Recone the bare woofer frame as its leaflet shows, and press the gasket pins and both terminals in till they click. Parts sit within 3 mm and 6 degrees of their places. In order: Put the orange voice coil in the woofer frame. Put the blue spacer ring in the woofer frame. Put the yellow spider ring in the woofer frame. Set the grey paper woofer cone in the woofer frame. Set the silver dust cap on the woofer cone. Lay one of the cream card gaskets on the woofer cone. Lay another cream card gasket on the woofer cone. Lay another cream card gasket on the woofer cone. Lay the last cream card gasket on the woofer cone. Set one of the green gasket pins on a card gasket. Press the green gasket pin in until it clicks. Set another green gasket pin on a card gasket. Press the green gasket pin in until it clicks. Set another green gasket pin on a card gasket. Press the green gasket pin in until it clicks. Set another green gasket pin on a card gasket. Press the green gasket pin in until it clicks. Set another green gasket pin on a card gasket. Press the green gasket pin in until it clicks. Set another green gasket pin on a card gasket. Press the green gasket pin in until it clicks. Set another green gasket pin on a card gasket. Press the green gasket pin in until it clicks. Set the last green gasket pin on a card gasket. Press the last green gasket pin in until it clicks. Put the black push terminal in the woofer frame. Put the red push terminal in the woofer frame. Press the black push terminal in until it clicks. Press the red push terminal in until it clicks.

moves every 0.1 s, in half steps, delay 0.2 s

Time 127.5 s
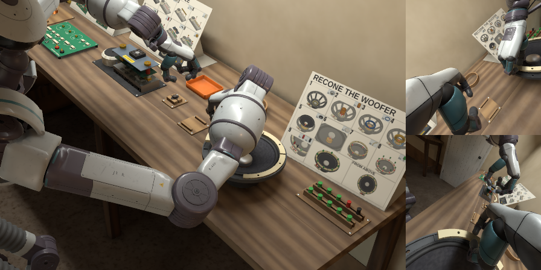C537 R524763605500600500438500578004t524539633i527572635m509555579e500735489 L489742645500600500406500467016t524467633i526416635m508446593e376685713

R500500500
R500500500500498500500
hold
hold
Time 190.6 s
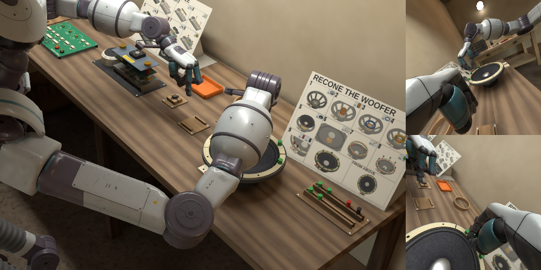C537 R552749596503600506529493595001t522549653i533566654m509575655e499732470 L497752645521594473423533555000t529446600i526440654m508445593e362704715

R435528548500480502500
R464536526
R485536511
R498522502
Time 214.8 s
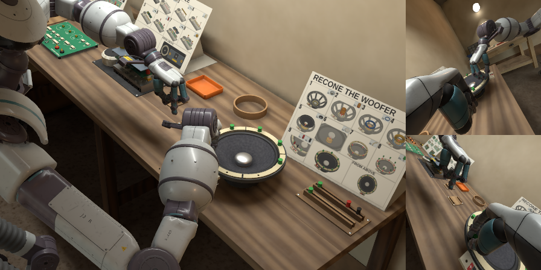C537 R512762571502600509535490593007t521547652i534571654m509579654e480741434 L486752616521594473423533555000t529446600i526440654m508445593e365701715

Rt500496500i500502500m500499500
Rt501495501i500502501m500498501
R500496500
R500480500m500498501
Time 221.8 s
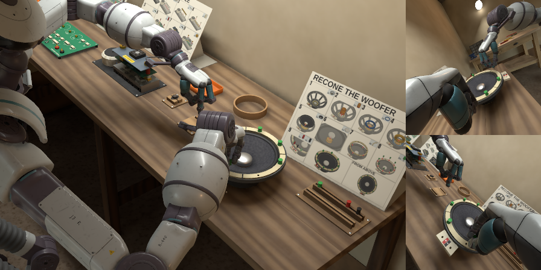C537 R527755553504600506550493586001t521549653i533567654m509574655e476733423 L508752616521594472423533554000t529446600i526441653m508445593e385702711

hold
hold
hold
hold
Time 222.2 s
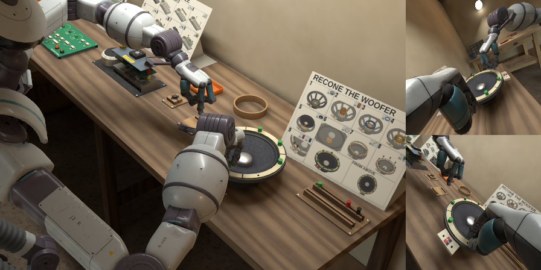C537 R527756553503600506550493586001t521549653i534567654m509574654e476733423 L508752616521594472423533554000t529446600i526441653m508445593e385702711

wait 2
R498502500500500498500
R496506502502500498500
R494510502504500498500
R496510500
R500510500
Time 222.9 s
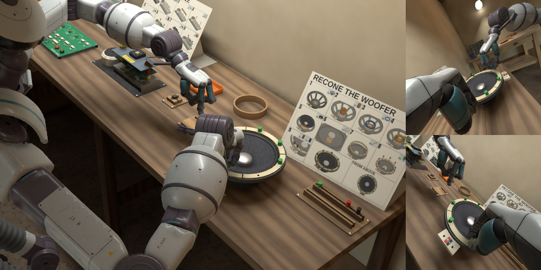C537 R527757553504600507550492586001t521549653i534567654m509574654e475734423 L508752616521594472423533554000t529446600i526441653m508445593e385702711

R500512500
R500514500
R500512500
R500512500
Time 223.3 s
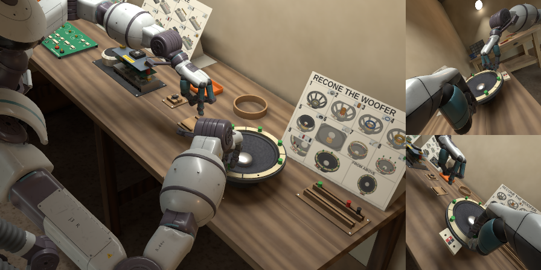C537 R526760553505600508550491586001t521549653i534567654m509574654e474735422 L508752616521594472423533554000t529446600i526441653m508445593e385702711

R500516500m500495498
R500516500t500507498
R502510500i500498500m500494498
hold
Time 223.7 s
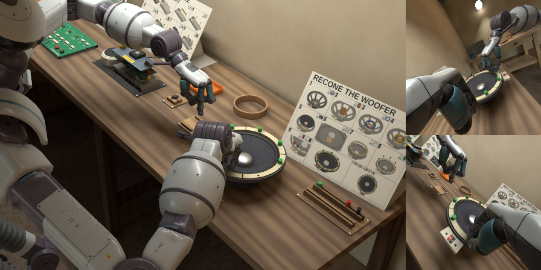C537 R526761553505600508550491586001t521549652i534567654m509574654e474736422 L508752616521594472423533554000t529446600i526441653m508445593e385702711

hold
hold
Rt500503499i499500500m500497499
R500506500t500499500i500501500m500500501
R500504500m500501500
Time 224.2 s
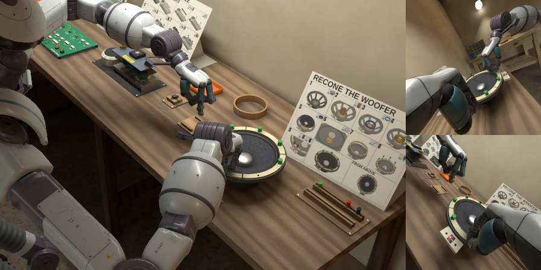C537 R527762553505600508550490586000t521549652i534566655m509574654e474736422 L508752616521594472423533554000t529446600i526441653m508445593e385702711

R500500500i500501500
R500484500t500499500i500502500m500501499
R500466500t500498500i500503500m500502500 L502500496
R502452500t500494500i500507500m500506500 L507500480
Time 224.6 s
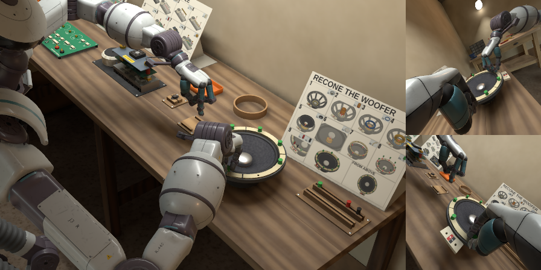C537 R527762553505600508550491586003t521548653i534567655m509576654e474736422 L508752616521594472423533554000t529446600i526441653m508445593e385702711

R508452502t500493500i500509500m500506500 L514500459
R536468506500504500500m500503500 L524500432
R569486510500510500500m500499500 L533500412e579496473
R599498516498514502500t500498500e535498548 L538502398e592498464
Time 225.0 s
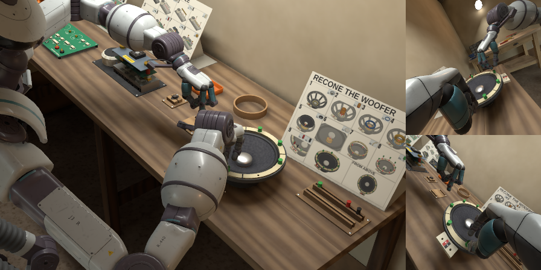C537 R529752553505600508551491585018t521541653i534576655m509581654e477733424 L510752608521594472423533554000t529446600i526441653m508445593e392702709

R619500519498516500500t500499501m500497501e540498558 L540502391e596506458
R627500520500518500500e540500564 L539500389e597512452
R627502520500520498500m500498500e540500568 L537500390e595518446
R627498520500520498500e540494572 L537498390e593520440
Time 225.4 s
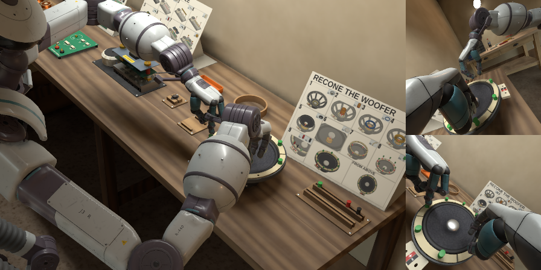C537 R550751556504600507559492580019t521539653i534577655m509579655e483733433 L517752588520594472423532555000t529446600i526441653m508445593e407702703

R627500520498518498500e539490578 L538500392e590520438
R629500520498518498500e539488582 L534500406e575518439
R627504520500518496500e535486582 L528504424e559518450
R609516519500518496500e529490574 L517510455
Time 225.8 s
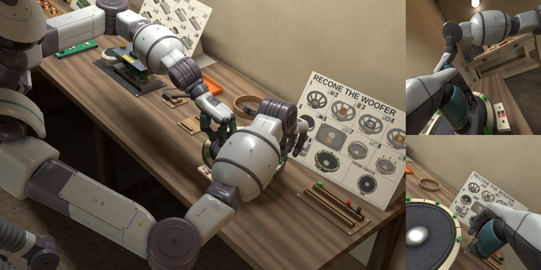C537 R577751560504600505569494572018t521539654i534577655m509578654e492732448 L525752565520594472423532555000t529446600i526441653m508445593e427705691

R589532515498516496500e520498563 L507516478
R561550510498510496500e509510544 L500514494
R536568506e499524524 L500512500
R516586503e490536509 L500512502
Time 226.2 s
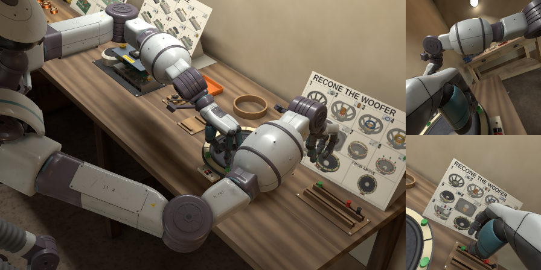C537 R598756563504600504577495563018t521539654i534577655m509578654e498729465 L528755556520594472423532555000t529446600i526441653m508445593e436708683

R506596500e486542499 L500516500
R502584498 L500516500
R500568500 L500516500i499498501
R500548502 L500520500
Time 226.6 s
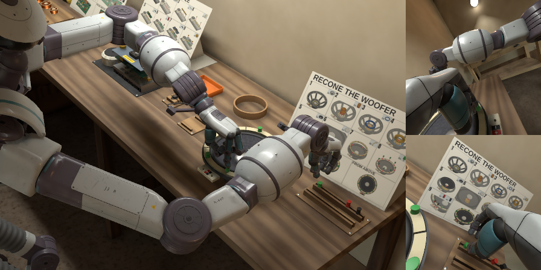C537 R602773564505600504578494563018t521539654i534577655m509578654e497735469 L528757556521594472423533554000t529446600i526441653m508445593e435710683

R500538500 L500526500
R502522500 Li500501500
R502512500 Li500502499
Li501504499
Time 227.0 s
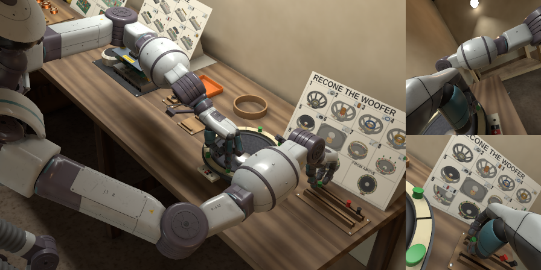C537 R601783564505600504578493563018t521539654i534577655m509578654e496740469 L528758556522593471423534554000t529446600i525438654m508445593e435712683

Li500503499
Li501506498
Li501505499
hold
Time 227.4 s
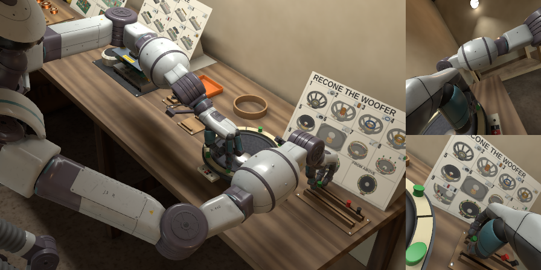C537 R601783564506600504578493563018t521539654i534577655m509578654e495741469 L528758556522593471423535554000t529445600i525436655m508445593e435712683

R504502500 Li501505498
Li501506498
hold
hold
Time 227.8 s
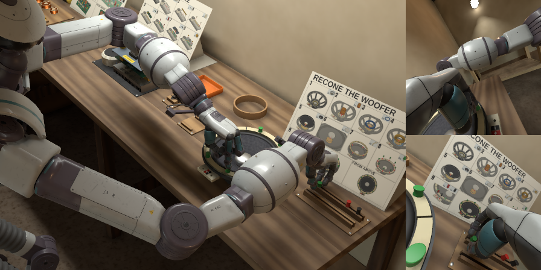C537 R602783564506600504578493563018t521539654i534577655m509578654e495741469 L528758556522593471423534554000t529446600i526439654m508445593e435712683

L500524502
L500526502
Li500505498
hold
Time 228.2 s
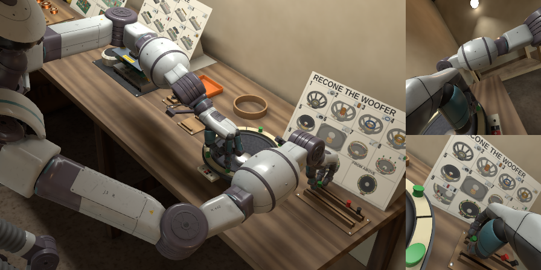C537 R602783564506600504578493563018t521539654i534577655m509578654e495741469 L528758556522593471423535554000t529446600i526439654m508445593e435712683

hold
Li500504499
L500526500
Li500503499
